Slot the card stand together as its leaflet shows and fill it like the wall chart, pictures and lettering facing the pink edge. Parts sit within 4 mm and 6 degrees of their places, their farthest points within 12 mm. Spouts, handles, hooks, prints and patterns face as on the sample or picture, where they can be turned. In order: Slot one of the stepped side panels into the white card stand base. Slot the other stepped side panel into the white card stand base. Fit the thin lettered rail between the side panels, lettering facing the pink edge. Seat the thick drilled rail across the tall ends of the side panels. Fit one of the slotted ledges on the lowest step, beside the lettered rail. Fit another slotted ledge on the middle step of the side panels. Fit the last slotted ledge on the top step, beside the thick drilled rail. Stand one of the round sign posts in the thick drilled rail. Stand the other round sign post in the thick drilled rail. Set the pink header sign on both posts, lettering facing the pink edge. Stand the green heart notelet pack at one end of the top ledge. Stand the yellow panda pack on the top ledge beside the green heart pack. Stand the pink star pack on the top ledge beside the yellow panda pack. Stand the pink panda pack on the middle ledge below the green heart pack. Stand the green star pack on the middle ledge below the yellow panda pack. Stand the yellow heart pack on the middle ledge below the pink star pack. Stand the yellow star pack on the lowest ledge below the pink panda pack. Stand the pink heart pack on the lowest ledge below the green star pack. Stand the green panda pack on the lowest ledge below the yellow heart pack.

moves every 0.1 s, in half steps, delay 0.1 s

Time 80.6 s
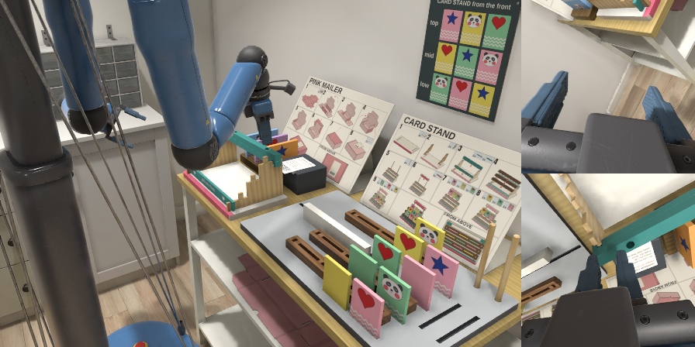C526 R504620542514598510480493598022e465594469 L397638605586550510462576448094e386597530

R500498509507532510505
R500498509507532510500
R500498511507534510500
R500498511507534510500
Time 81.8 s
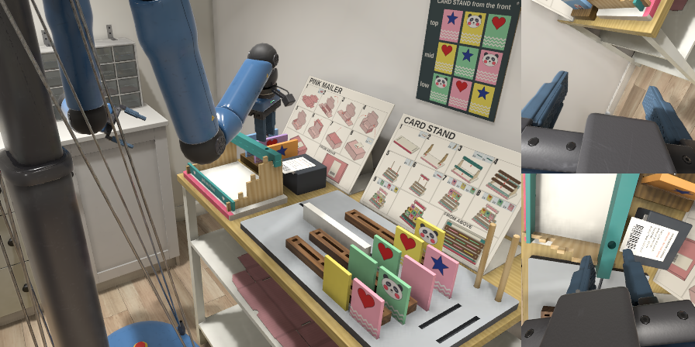C526 R503620548503599515555486583036e468593473 L397638605586550510462576448094e386597530

R500502509501534512500
R500504511500532511500
R500506511500532511500
R500516513498528510500
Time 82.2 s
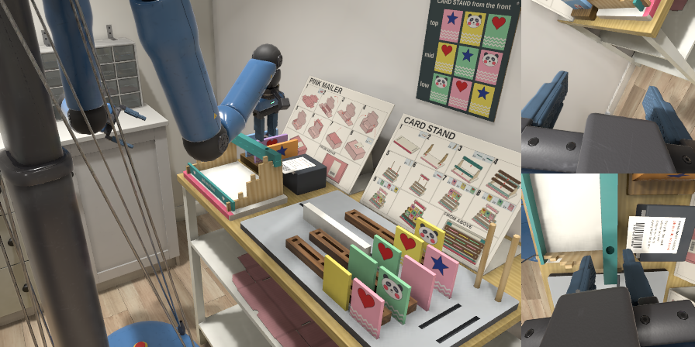C526 R503621550497599515577492563036e470592475 L397638605586550510462576448094e386597530

R500524513497520507500
R500524509495512506500
R498520504493504506500
R500512500
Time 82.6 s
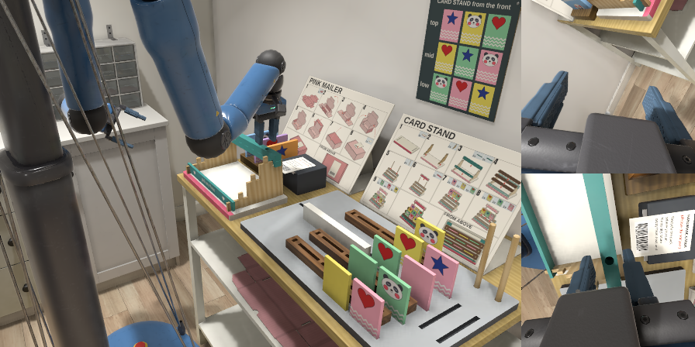C526 R503626553493599513586499552036e471591478 L397638605586550510462576448094e386597530

hold
hold
hold
R498510499
R498520499
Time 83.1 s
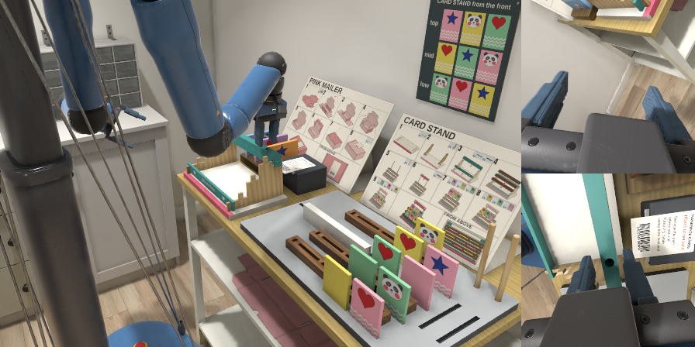C526 R503627553493599511585500552036e471591478 L397638605586550510462576448094e386597530

R500528500
R500534500
R500530500
R500520500
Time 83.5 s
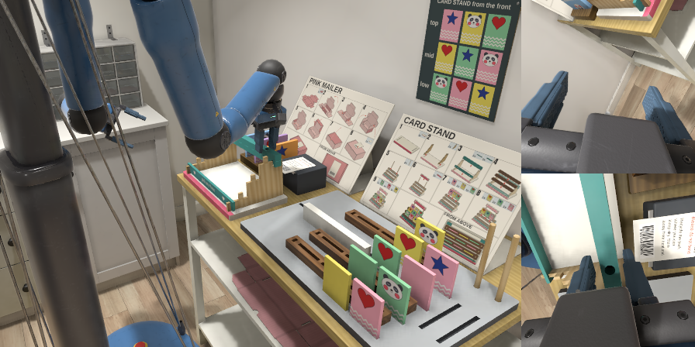C526 R503632553493599511585500552036e471592477 L397638605586550510462576448094e386597530

hold
R500502500
R500500500500500500479
hold
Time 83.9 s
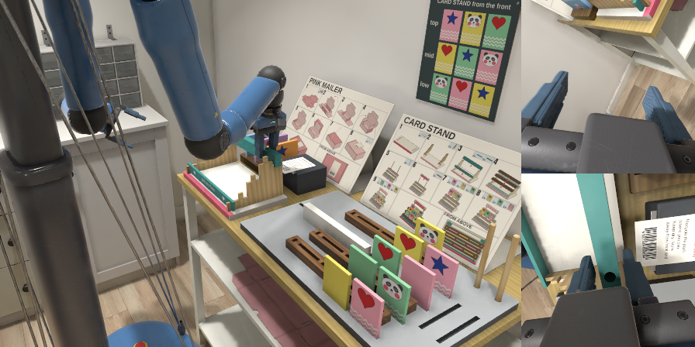C526 R503636553493599511585500552036e470592477 L397638605586550510462576448094e386597530

hold
hold
R500498500
hold
hold
R500498500500500500490
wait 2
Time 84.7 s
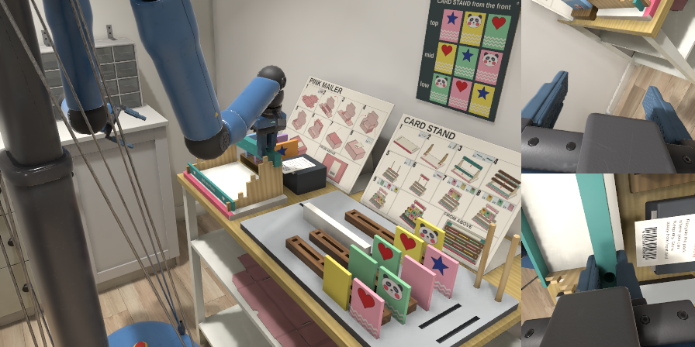C526 R503636553493599511585500552021e470592477 L397638605586550510462576448094e386597530

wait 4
R500496500
R500494500
hold
R497500501
R497504501
